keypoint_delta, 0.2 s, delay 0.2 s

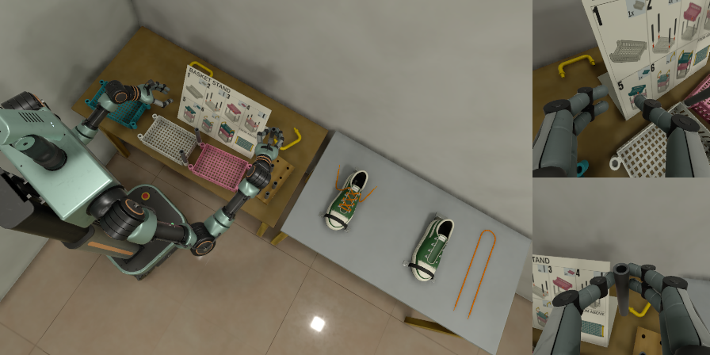R 146 1271 564, 26 33 91, 96 0 -28, 12, tips 0 -15 145, 12 14 146, -12 15 146. L -306 1415 782, 69 64 33, 43 0 -90, 34, tips 0 26 145, 12 -25 146, -12 -25 147. Base. Camera 1607, 9 96 28, 100 -9 0

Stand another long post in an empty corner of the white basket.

R486454506507500496483500504t500528484i500476489m500475489 L500500500498500504502500496t500500500i500500500m500500500 B500500500
